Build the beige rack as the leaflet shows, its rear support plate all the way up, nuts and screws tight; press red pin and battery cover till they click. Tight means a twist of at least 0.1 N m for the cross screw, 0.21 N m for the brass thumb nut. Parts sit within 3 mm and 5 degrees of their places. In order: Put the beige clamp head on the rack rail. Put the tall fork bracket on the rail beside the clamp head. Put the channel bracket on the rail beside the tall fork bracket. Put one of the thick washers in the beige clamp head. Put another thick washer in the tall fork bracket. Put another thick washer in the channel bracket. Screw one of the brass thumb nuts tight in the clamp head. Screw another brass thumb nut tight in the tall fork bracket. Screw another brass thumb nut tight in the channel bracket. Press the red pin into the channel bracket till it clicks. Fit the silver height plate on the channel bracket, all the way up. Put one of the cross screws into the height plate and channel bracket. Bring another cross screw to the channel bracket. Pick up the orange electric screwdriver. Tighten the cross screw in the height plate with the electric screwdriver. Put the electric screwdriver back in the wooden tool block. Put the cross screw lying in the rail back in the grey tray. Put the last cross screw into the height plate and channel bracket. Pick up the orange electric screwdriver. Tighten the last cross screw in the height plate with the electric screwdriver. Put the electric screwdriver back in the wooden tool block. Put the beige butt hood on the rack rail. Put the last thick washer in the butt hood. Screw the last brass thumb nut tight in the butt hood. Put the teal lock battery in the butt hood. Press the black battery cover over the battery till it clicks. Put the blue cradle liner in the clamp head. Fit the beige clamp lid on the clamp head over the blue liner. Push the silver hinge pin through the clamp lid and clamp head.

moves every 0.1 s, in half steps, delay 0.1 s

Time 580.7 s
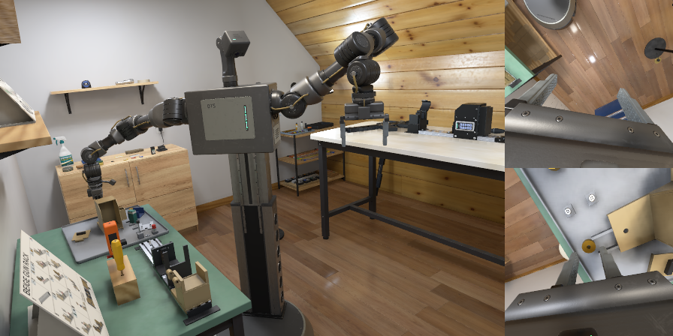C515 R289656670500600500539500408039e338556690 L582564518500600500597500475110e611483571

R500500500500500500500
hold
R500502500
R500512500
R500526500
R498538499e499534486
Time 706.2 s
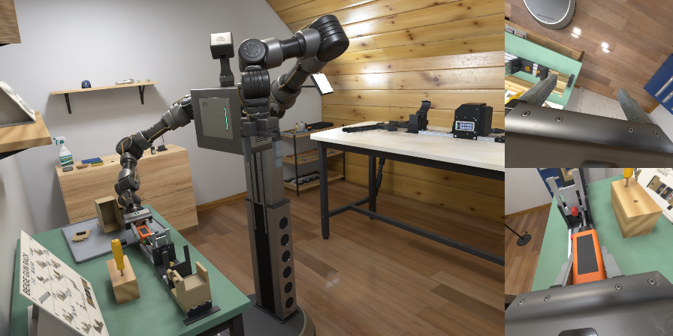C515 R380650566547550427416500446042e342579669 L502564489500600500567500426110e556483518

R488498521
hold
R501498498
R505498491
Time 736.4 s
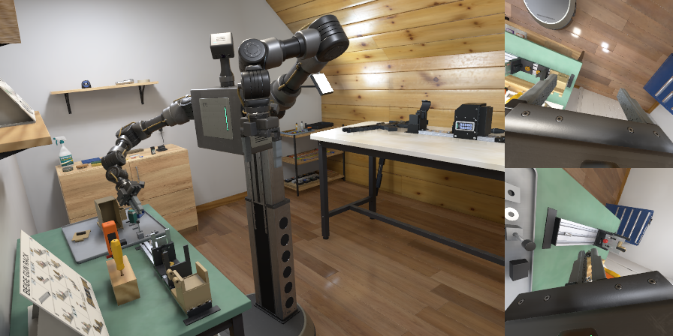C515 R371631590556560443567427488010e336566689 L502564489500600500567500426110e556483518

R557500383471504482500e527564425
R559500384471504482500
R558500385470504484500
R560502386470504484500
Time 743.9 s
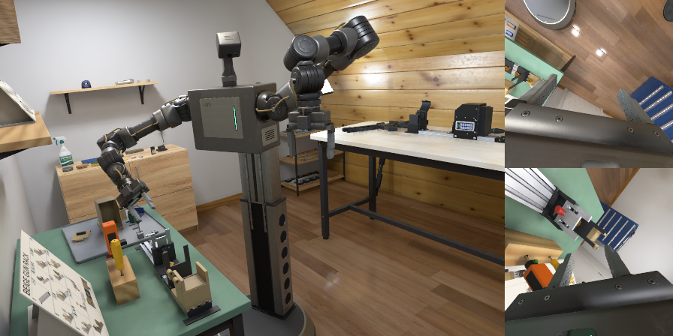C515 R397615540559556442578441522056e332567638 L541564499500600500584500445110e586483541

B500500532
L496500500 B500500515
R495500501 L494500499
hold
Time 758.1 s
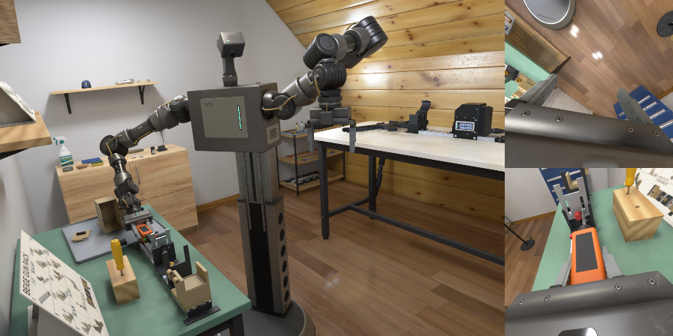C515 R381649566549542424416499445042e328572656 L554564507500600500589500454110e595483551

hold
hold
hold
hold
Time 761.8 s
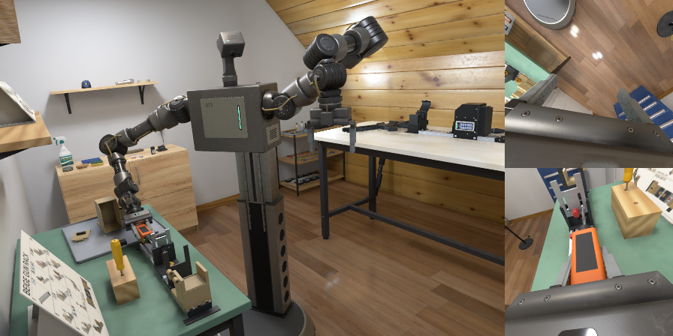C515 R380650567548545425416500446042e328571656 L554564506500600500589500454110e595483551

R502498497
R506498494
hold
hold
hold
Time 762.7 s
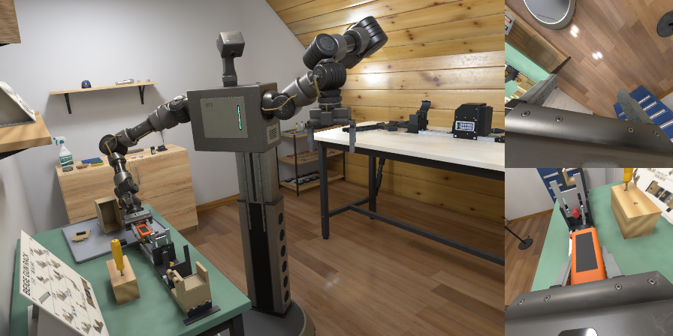C515 R380650567548545425416500446042e328571656 L554564506500600500589500454110e595483551

hold
hold
hold
hold
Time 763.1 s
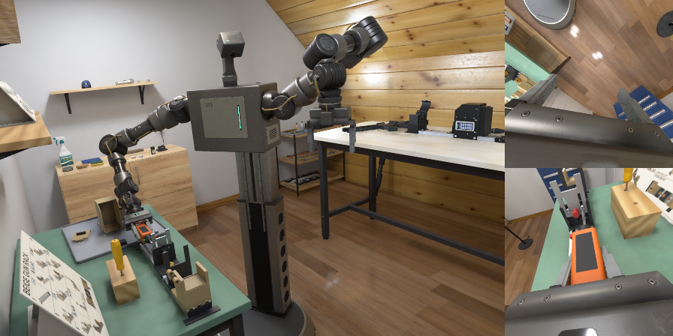C515 R380650567548545425416500446042e328571656 L554564506500600500589500454110e595483551

hold
hold
hold
hold
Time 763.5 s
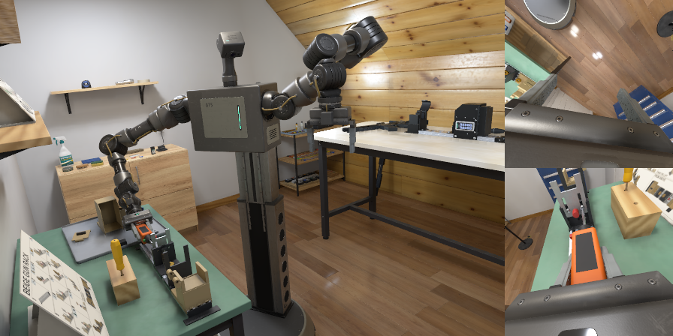C515 R380650567548545425416500446042e328571656 L554564506500600500589500454110e595483551

hold
hold
R503498499
R498498503499498502500
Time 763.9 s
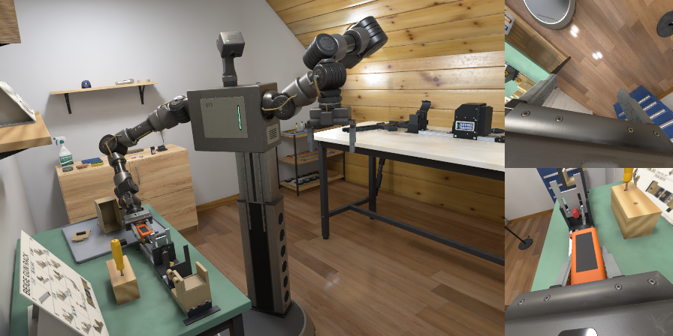C515 R380650566548545425416500446042e328571656 L554564506500600500589500454110e595483551

R497498505498498503500
R497498505497498505500
R498496503497500505500
hold
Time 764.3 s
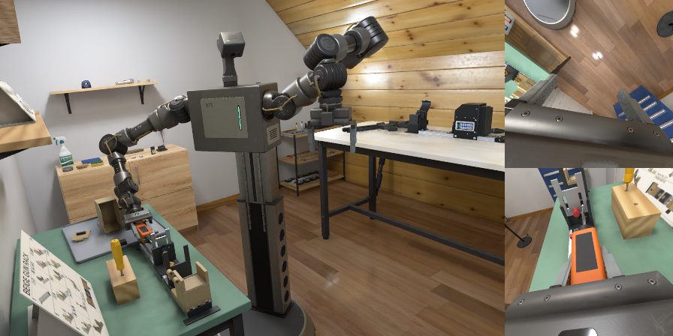C515 R380650567548545425416497445042e328571657 L555564506500600500589500454110e595483552

R498498503498500503500
R499500506
hold
hold
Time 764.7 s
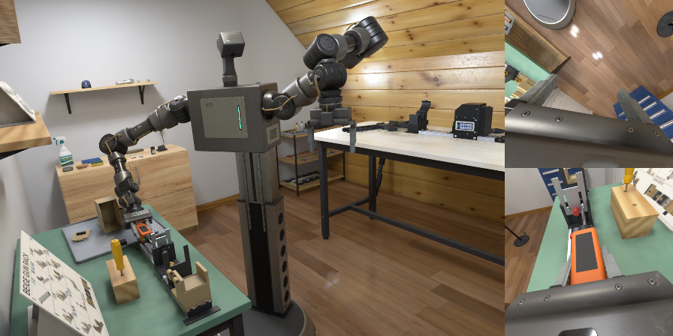C515 R379650568547546424416495446042e328571657 L555564506500600500589500454110e595483551

hold
R498498503499500497500
R496498507501500494500
R494500510504500493500
R494500510504500493500
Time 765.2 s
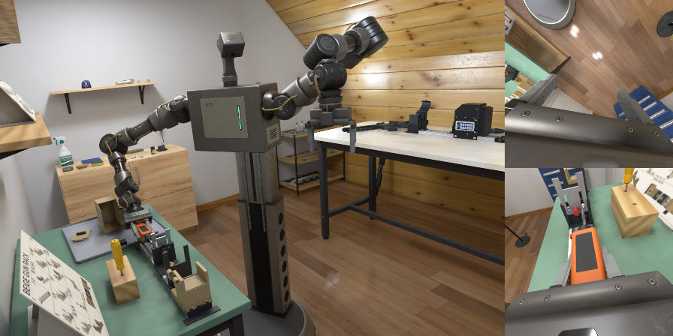C515 R379650568547545424416496445042e328571658 L555564506500600500589500454110e595483551

hold
hold
hold
R501496494
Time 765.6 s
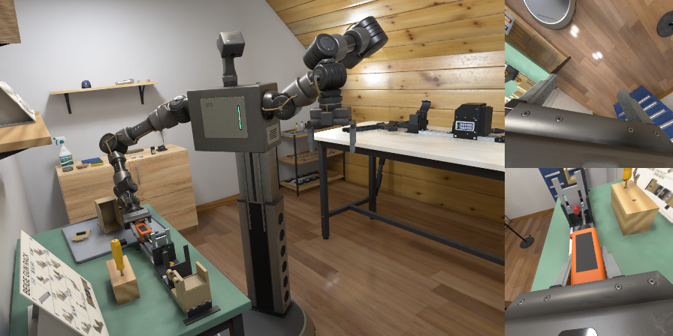C515 R378650570549545425416500445042e328570659 L554564506500600500589500454110e595483551

R506496487
R507496485
R507498488
R506498490
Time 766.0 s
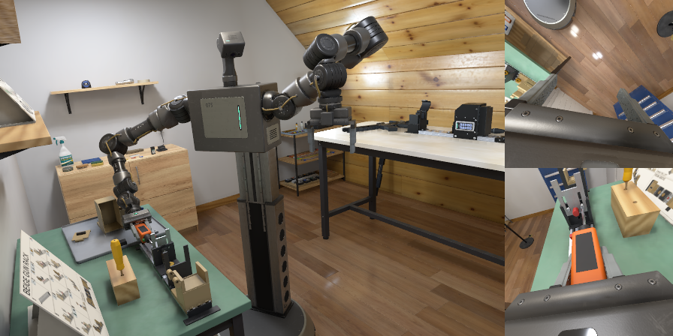C515 R379650568549545425416500445042e328571657 L555564506500600500589500454110e595483551

R506498490
R504498493
hold
hold
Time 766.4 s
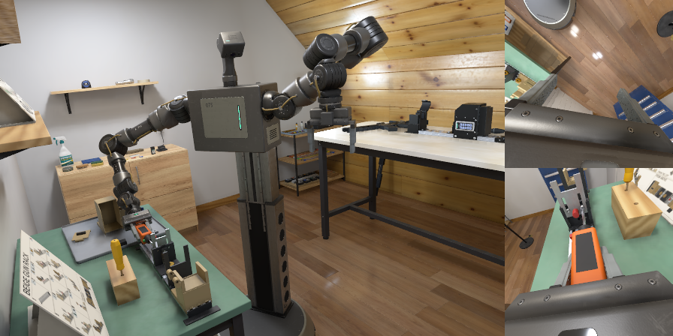C515 R380650566549545425416500445042e328571656 L554564506500600500589500454110e595483551

hold
R503498495
R505498491
R505496491500502500500
hold
R505496491
hold
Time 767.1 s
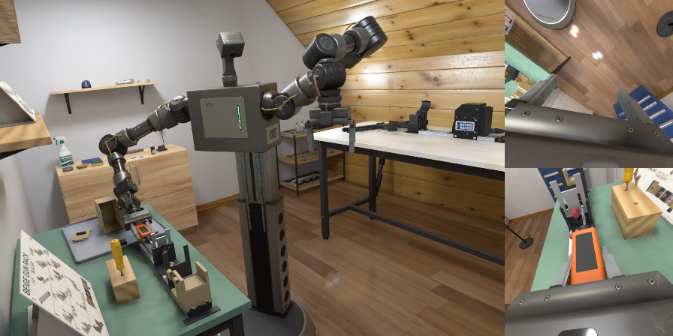C515 R380650566549545425416500446042e328571656 L554563506500600500589500454110e595483551

R505496491
hold
hold
R505498491
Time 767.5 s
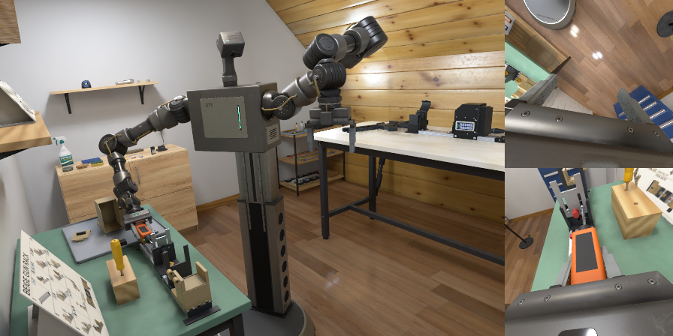C515 R380650566548546425416500446042e328571656 L554564506500600500589500454110e595483551

hold
R505500491
hold
R505500491
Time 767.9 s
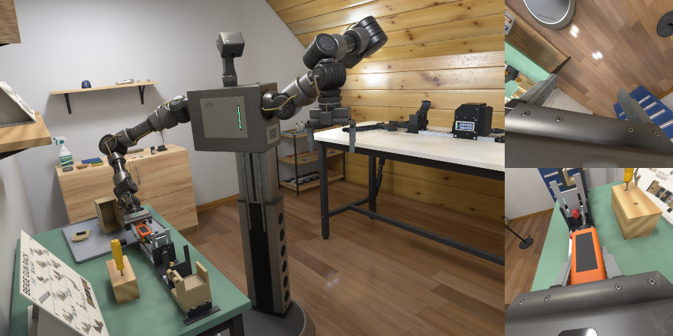C515 R380650566549545425416500446042e328571656 L554564506500600500589500454110e595483551

hold
R505500491
hold
hold
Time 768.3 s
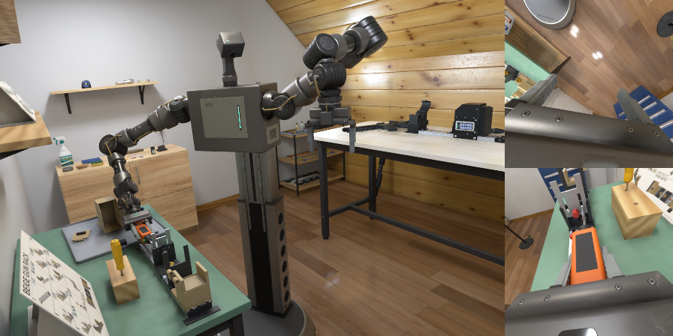C515 R380650566549545425416500446042e328572656 L554564506500600500589500454110e595483551

hold
R505498491
hold
hold
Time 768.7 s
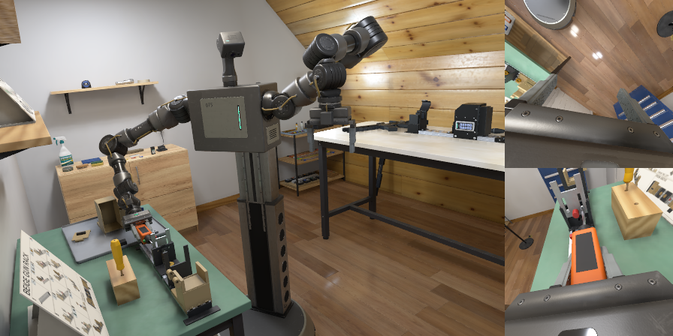C515 R380650566549545425416500446042e328572656 L554564506500600500589500454110e595483551

R505498491
hold
hold
hold
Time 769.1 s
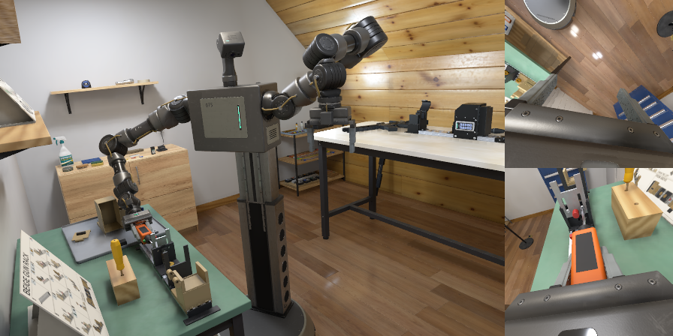C515 R380650566549545425416500446042e328572656 L554564506500600500589500454110e595483551

hold
hold
hold
hold
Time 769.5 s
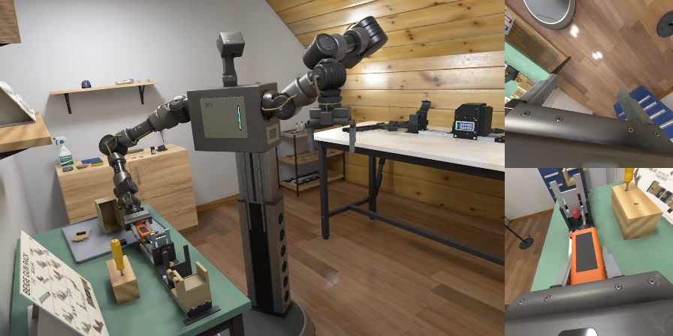C515 R380650566549545425416500446042e328572656 L554564506500600500589500454110e595483551

hold
hold
hold
hold
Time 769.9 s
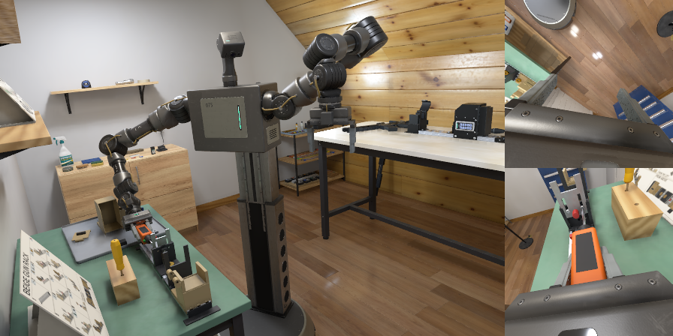C515 R381650566549545425416500446042e328572655 L554564506500600500589500454110e595483551

R504498493
hold
hold
hold
hold
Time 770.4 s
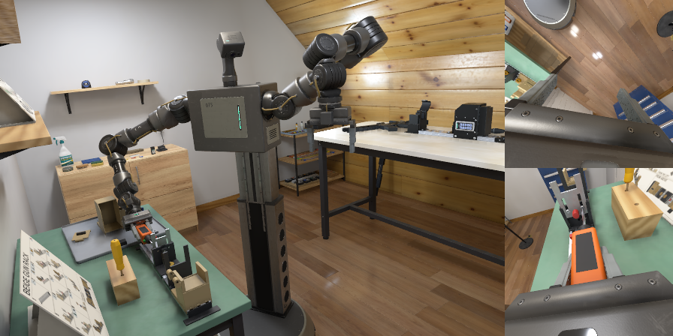C515 R381650566549545425416500446042e328572655 L554564506500600500589500454110e595483551

hold
hold
hold
R507498492
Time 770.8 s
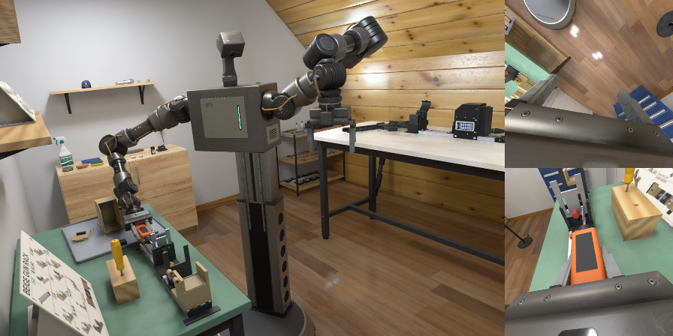C515 R380650565548545425416498445042e328572655 L554564506500600500589500454110e595483551

hold
hold
hold
hold
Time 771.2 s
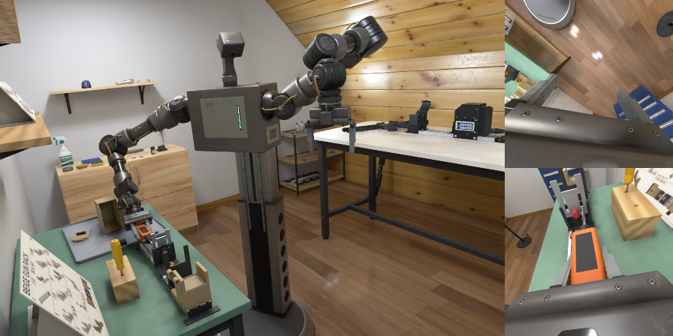C515 R380650565548545425416497445042e328572655 L554564506500600500589500454110e595483551

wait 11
R506498490
hold
hold
hold
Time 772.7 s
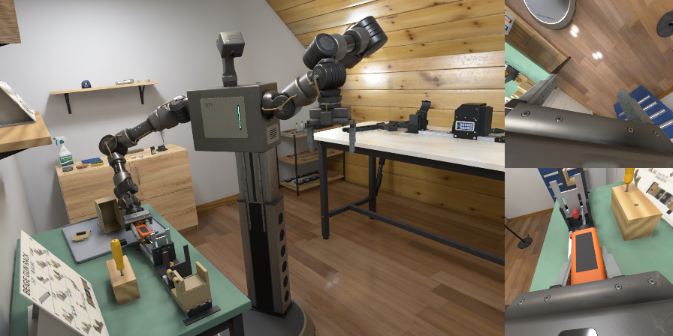C515 R381650566548545425416499445042e328572655 L554564506500600500589500454110e595483551

hold
hold
hold
hold
hold
hold
hold
hold
hold
hold
hold
hold
hold
hold
hold
hold
R507498488
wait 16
R503498495500500500500
R499498502
R498498503499500502500
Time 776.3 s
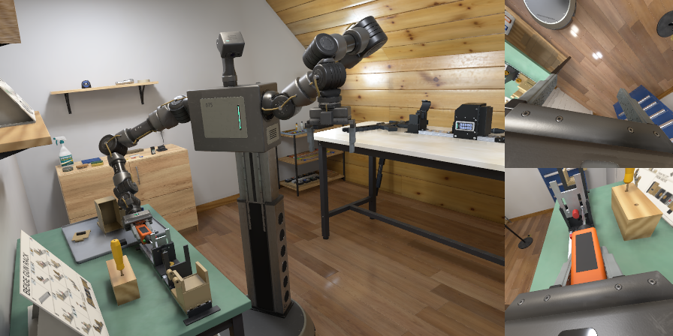C515 R380650565548545425416499445042e328572655 L554564506500600500589500454110e595483551

R498498503498502503500
R498500503497502505500
hold
R494500506496500502500
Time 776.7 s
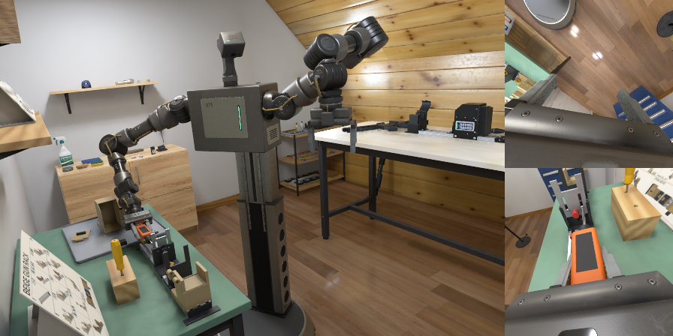C515 R380650566547545424416496446042e328571656 L555564506500600500589500454110e595483552

R495498509499500502500 L498500499
R497498505 L500500500
L502500501
hold
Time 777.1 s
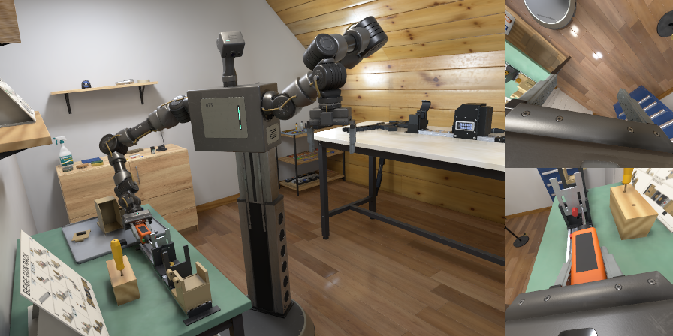C515 R379650567546545424416495446042e328571657 L554564506500600500589500454110e595483551

hold
hold
R504498498503500495500
R509498494505500491500
R509498489
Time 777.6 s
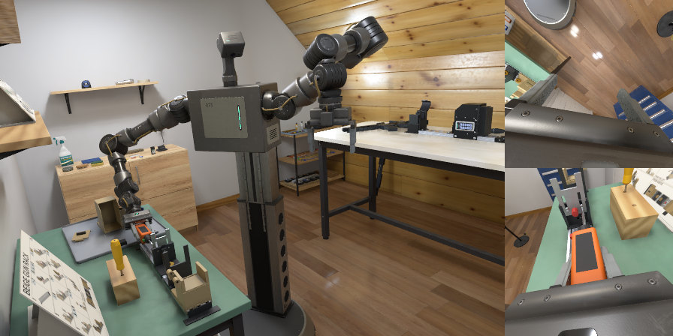C515 R380650567547545424416496446042e328571657 L554564506500600500589500454110e595483551

R509498489500500496500
hold
R505498491
hold
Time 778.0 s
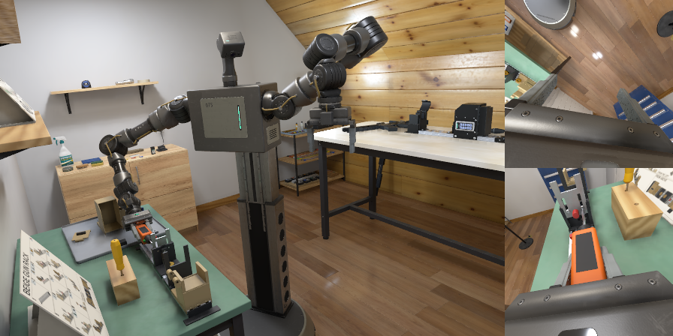C515 R381650566548545425416500446042e328572656 L554564506500600500589500454110e595483551

hold
hold
hold
hold
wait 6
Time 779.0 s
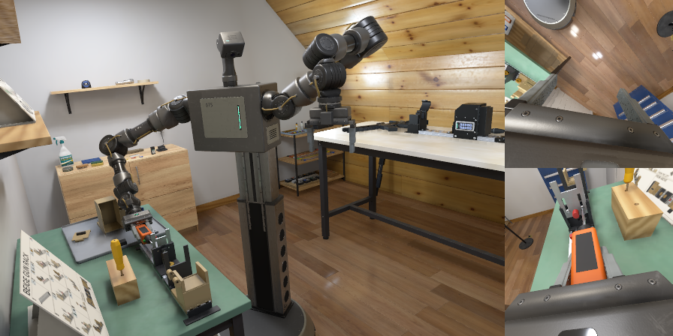C515 R381650566549545425416500446042e328572656 L554564506500600500589500454110e595483551

hold
hold
hold
hold
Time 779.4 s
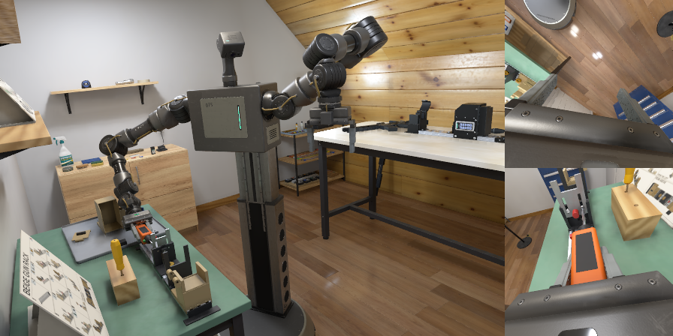C515 R380650566548545425416498445042e328572656 L554564506500600500589500454110e595483551

R502498497501500498500
R499498502
R498498503500500500500
R498498503499500502500
R498498503498500503500
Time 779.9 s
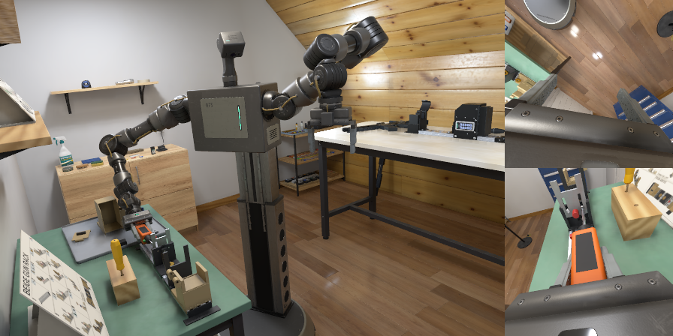C515 R380650566548545425416498445042e328572656 L555564506500600500589500454110e595483552

R495500504498500503500
R496500507498500503500
R495500509
hold
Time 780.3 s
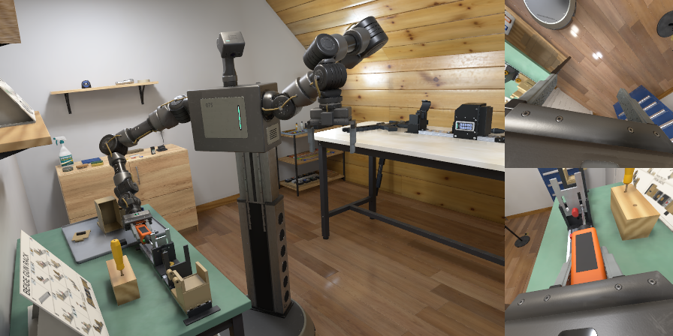C515 R380650566547545424416496445042e328572657 L555564506500600500589500454110e595483552

hold
hold
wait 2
R490496517
R481492531
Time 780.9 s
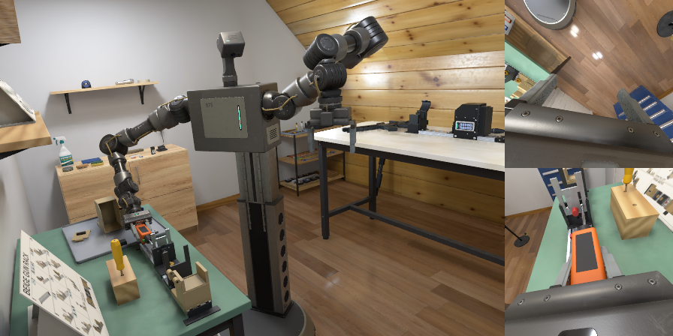C515 R379650567547545424416495445042e328571657 L554564506500600500589500454110e595483551

R478466529502504497500
R487438511509508489500e484452526
R492428483524520475500
R496438467538528460500
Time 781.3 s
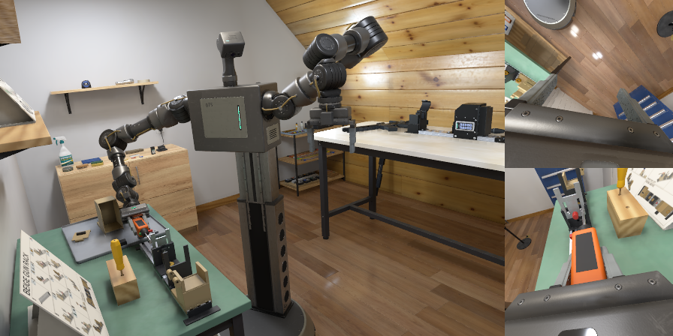C515 R376643571546546424414501449042e326566663 L554564506500600500589500454110e595483551

R498448454545536453500
R496452453546538451500
R495456455547540454500
R495456455547542454500
